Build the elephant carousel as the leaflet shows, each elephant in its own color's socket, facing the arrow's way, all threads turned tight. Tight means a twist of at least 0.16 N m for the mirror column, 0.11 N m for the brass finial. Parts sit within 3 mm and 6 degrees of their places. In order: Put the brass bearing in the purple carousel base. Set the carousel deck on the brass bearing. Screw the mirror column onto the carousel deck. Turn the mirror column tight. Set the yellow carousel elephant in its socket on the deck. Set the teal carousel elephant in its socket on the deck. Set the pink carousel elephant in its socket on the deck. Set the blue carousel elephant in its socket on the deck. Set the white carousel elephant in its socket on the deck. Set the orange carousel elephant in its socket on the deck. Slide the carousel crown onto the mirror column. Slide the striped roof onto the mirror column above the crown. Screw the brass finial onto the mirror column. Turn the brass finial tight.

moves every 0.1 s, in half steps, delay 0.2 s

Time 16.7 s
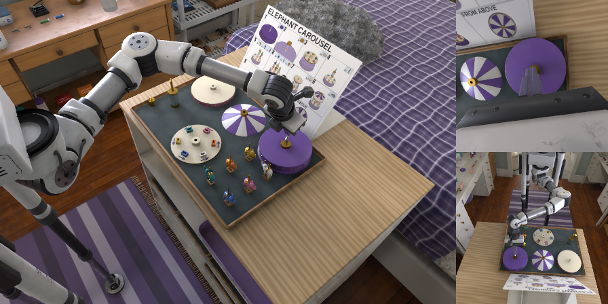C553 R545688411529592526566500425000e442628425

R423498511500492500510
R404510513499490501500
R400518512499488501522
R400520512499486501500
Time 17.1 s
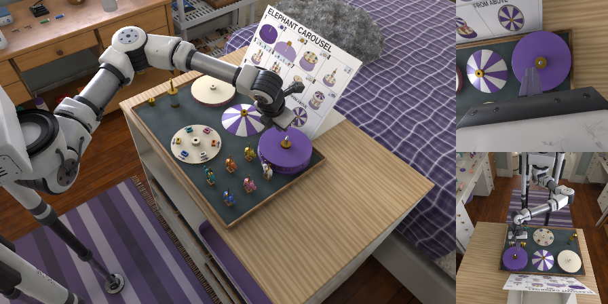C553 R536685412529592527568500427000e434626428

R399520513499486501529
R399520513499486501500
R399520513500486500513
R400520512500486500500
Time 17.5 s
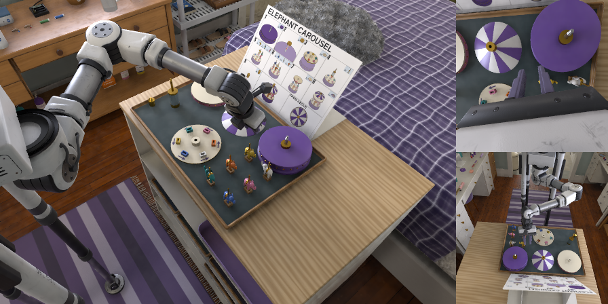C553 R515689415526592529574500433033e416625433

R400520512499486501504
R400520512499486501500
R402522513500488500500
R409526511500490500500
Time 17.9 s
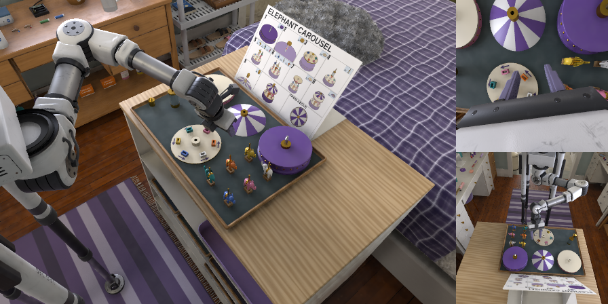C553 R493693417523592531581500441050e397625434

R424530509500492503500
R455532505
R483530504500498500500
hold
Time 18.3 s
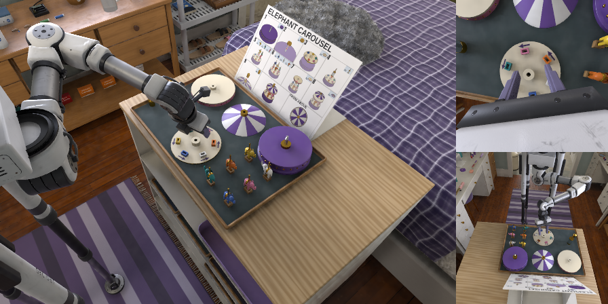C553 R474698420521592533585500447050e379626432

R500504500
hold
R500500500
R500502500
